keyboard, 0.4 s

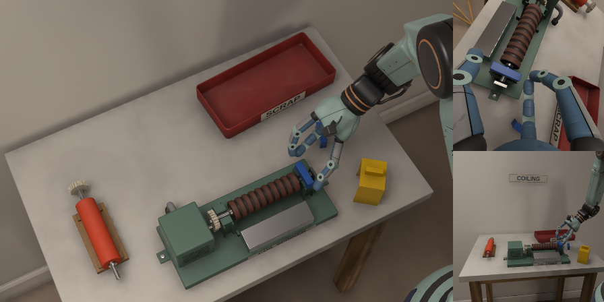R 135 1194 644, -63 71 -31, -44 0 90, 51, tips 0 -80 146, 9 5 147, -8 5 146. Base. Camera 2109, -1 88 48, 100 1 0

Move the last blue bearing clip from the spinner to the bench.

> d2 f24 s7
